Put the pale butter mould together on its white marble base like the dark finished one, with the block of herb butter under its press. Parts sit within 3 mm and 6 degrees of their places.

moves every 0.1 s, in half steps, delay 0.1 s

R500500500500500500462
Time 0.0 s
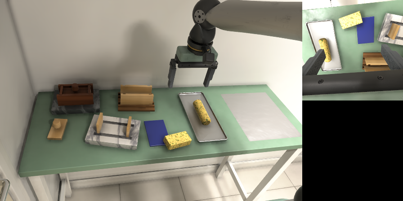C542 R542617395500600500402500482110e604543331

R499514497500510500500
R501534491500526500500
R501552488500542500500
R502562487500556500500
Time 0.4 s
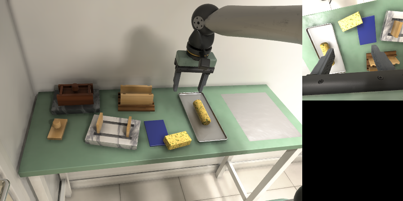C542 R542622393500600500400500496072e604543331

R502566489500562500500
R502566489500564500500
R501566488500566500500
R501566491500566500500
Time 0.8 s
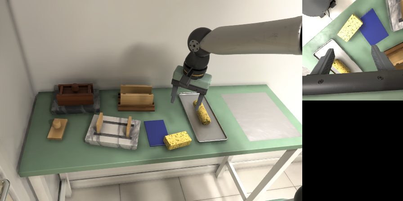C542 R542637391500600500410500543072e602543332

R500568493500564500500
R500568493502564501500
R500560493502560501500
R502550494500550500500
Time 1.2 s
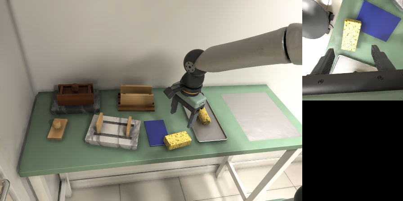C542 R542652389500600500441500581072e598545335

R502542497500536500500
R499534497500522500500
R501522498500512500500
R501510498
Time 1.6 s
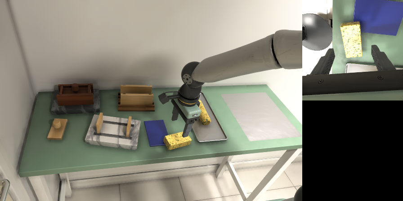C542 R542660388500600500463500593072e595547338

hold
hold
R499502502
R503516502500498500500
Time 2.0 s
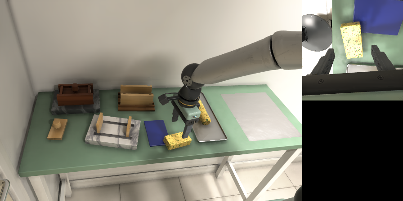C542 R542661388500600500464500593072e594547339

R508534503500496500500
R508552503500494500500
R506560502500494500500
R502552501
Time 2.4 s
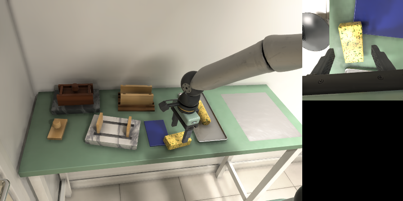C542 R544670389500600500460500592072e592549342

R500536500
R501524498
R500516500
R500508500
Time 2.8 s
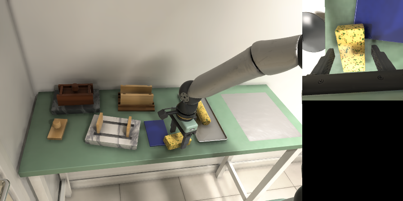C542 R544677389500600500460500592072e589552347

hold
hold
R500500500500500500472
hold
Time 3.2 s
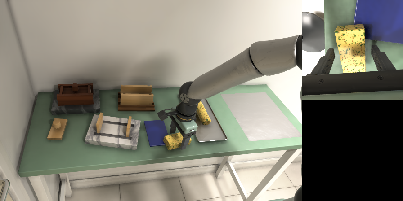C542 R544678389500600500460500592069e588552347

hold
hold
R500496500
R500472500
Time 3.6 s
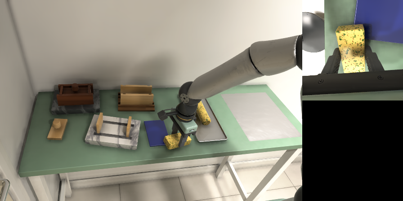C542 R544678389500600500460500592045e588552347

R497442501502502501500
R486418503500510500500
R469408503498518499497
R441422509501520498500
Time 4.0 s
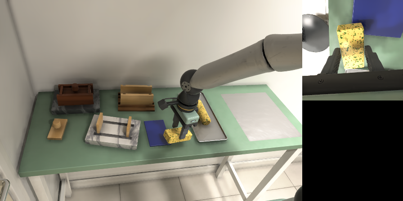C542 R542664389500600500465500594047e592549342

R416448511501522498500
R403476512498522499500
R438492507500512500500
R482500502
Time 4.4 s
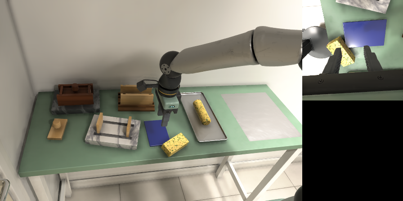C542 R524654391501600500480500598043e586551341

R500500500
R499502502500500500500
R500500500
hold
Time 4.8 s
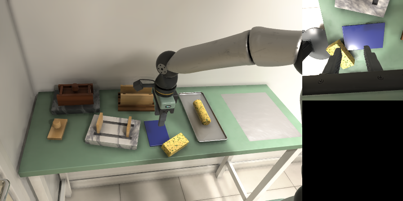C542 R523654391501600500480500598043e584551342

R505502496502496501529
R521506487504486501500
R539510478509474504500
R554514469513460506500
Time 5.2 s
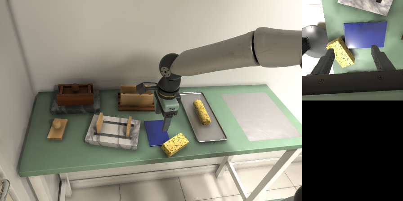C542 R526655389500600503473497596072e586550340

R561518464514454507500
R554520469514458507500
R541518475510468507500
R529516481505478503500
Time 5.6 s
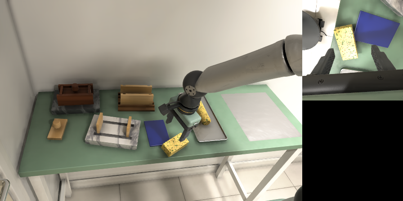C542 R539659382492599513444485582072e597544331

R521512487503488502500
R509506494502494501500
hold
hold
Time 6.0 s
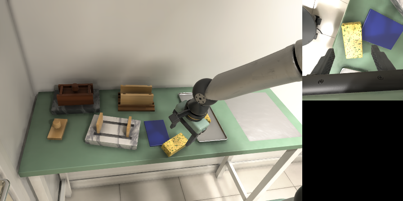C542 R542661380489598514438482576072e600543328

R501516506
R501534510
R498550513
R499558512
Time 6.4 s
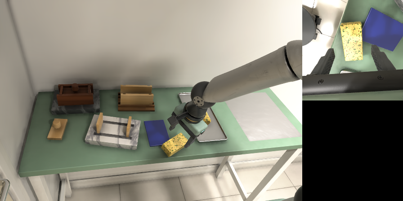C542 R542666382489598514438483576072e598544331

R499552509
R497538505
R498524503
R498514503
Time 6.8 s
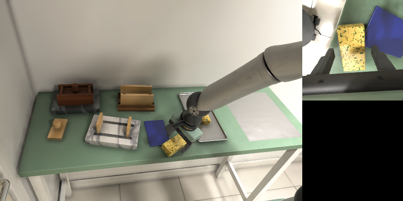C542 R542676383489598514438483576072e592548339

hold
hold
R500500500
hold
R500500500497500501472
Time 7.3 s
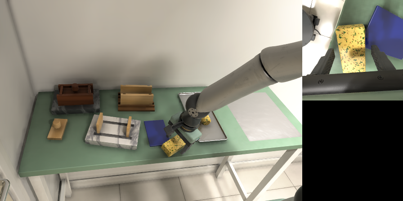C542 R541678384489598514438482576072e590549340

hold
R500500500500502500500
hold
R500496500
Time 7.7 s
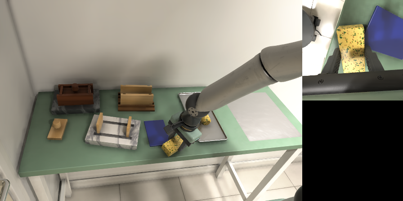C542 R541678383489599513438483577045e591549340

R502472501
R497444501500504500500
R487420501497514498500
R471410507495526497500
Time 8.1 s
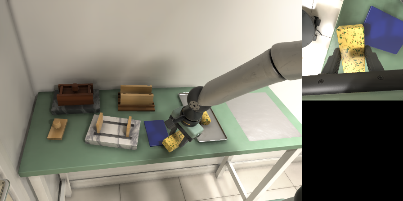C542 R541669383490599513441484579045e594546336

R445424514493532496500
R421446517493534496500
R406474521493534496500
R399490521492534497500
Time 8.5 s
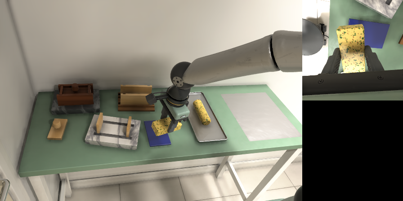C542 R527654387496599510461489592045e592546334

R395498524492534497500
R397500525494534498500
R398502523493534500500
R399502521493532500500
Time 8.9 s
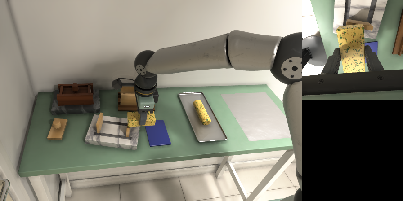C542 R504654391500600504487496599045e575556343

R413504519494528501500
R430506515496522502500
R449508512497512501500e467542521
R468512508500506500500
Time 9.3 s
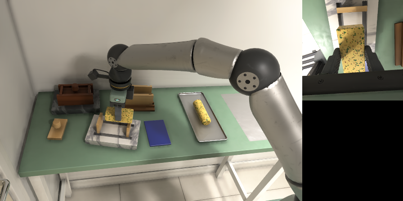C542 R486655395501600500506500600045e560569349

R485508504
hold
hold
hold
R500508500499500502500
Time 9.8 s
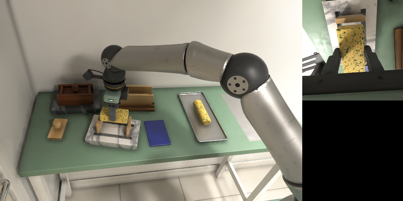C542 R483657396501600500508500600045e557573351

R499518502
R499530502
R500536500502500501500
R500538500
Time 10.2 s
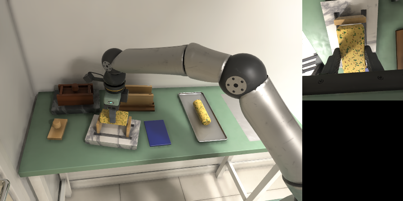C542 R483661396500600499508501600045e556575351

R500536500
R500530500
R501520498
R501510498
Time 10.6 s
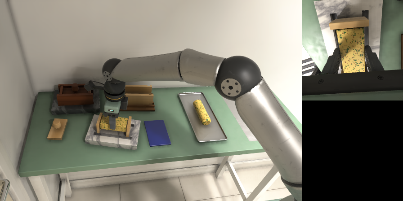C542 R483669396500600500508500600045e555577352

R500508500
R500506500
R500506500
R500508500
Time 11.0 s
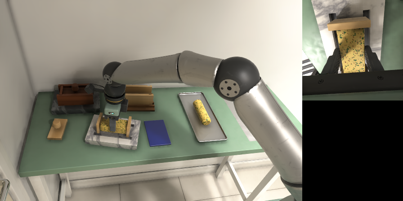C542 R483671396499600500508500600045e554577352

R500508500
R500504500
hold
hold
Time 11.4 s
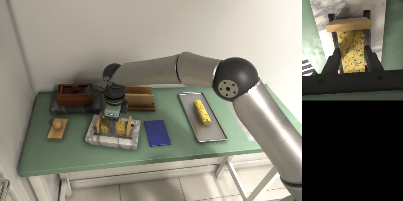C542 R483672396499600500508500600045e554578353

R500500500500500500517
hold
hold
hold
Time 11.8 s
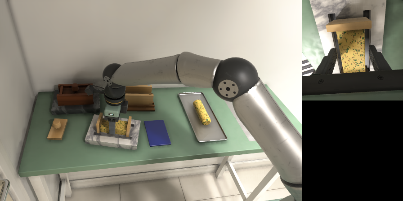C542 R483672396499600500508500600062e554578353

R500486500
R500456500
R506430513500496500500
R517418536500492500500
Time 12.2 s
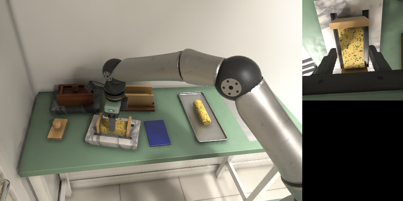C542 R483666396499600500508500600062e555576352

R530432563498490499500
R540458587500488500500
R544484599500488500500
R548494602500488500500
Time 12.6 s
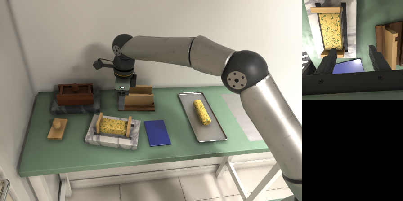C542 R491653415499600500498500600062e561577359

R545500595500488500500
R538502581500490500500
R528502559500494500500
R520500542501496498500
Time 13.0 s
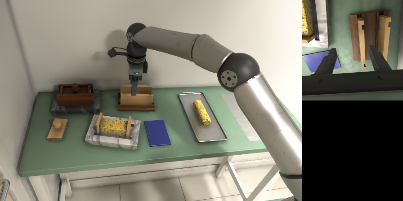C542 R499653432499600499491501600062e562583367

R513500528
hold
hold
hold
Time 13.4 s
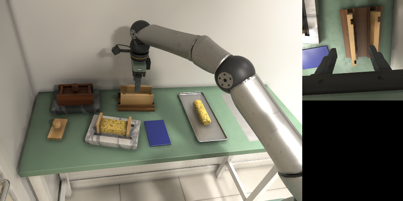C542 R501653436500600500490500599062e563587371

hold
R504516501500500500468
R508534498
R509550501
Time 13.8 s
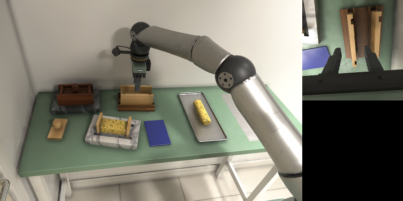C542 R502656436500600500490500599031e563586371

R504558501e508508510
R503552499e505510511
R503538499
R500524500
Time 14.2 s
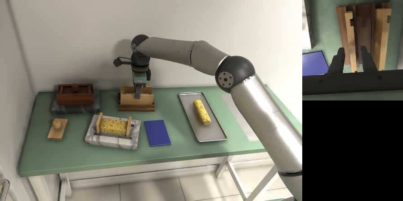C542 R503667436500600500490500599030e564588373

R500516500
R500508500
hold
hold
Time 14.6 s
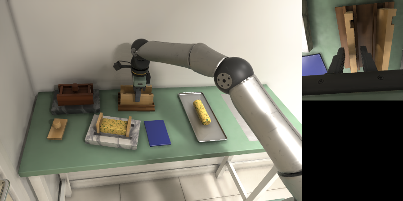C542 R503670436500600500490500599030e563589373

R500500500500500500470
hold
hold
hold
R500494500
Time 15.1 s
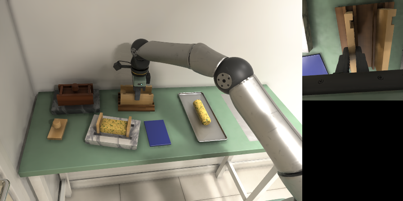C542 R503670436500600500490500599011e563589373

R500468500500498500500
R500444500500490500500
R499440497500466500500
R496452495500444500500
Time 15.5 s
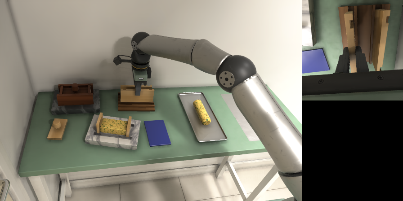C542 R503662436500600500483500599011e564587372

R496460492500434500500
R493466488500430500500
R491470484500430500500
R489472481500432500500
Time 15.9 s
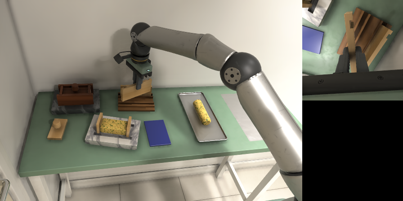C542 R501653434500600500436500577011e566584372

R487476477500432500500
R483482474500432500500
R483488472500432500500
R482490469500432500500
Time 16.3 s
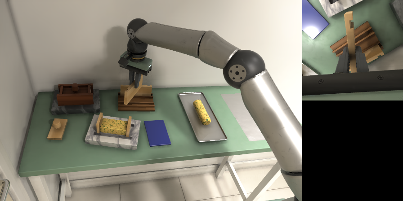C542 R498648429500600500406500534011e567582370

R482492469500432500500
R481496471500430500500
R481498471500430500500
R482500469498432499500
